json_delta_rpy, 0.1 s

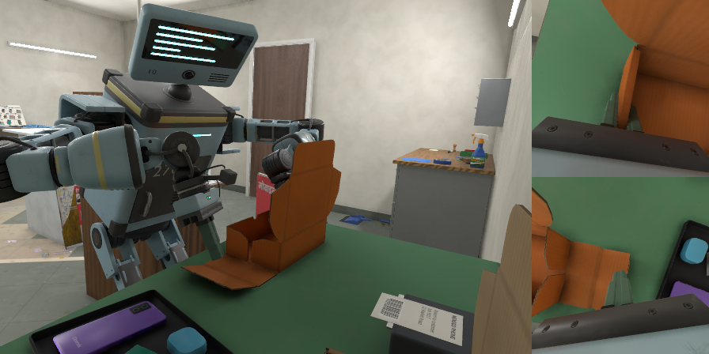R 532 -263 80, 39 9 -92, 41 -91 8, 0. L 523 105 22, 49 1 -87, 2 -100 0, 9. Base. Camera 962 -710 358, -57 80 -20, 81 59 4

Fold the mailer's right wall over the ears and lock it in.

{"right": {"position": {"x": -0.6, "y": -6.6, "z": -5.1}, "rotation": {"roll": 1.3, "pitch": -1.1, "yaw": -3.8}}, "left": {"grip": 0.07}}
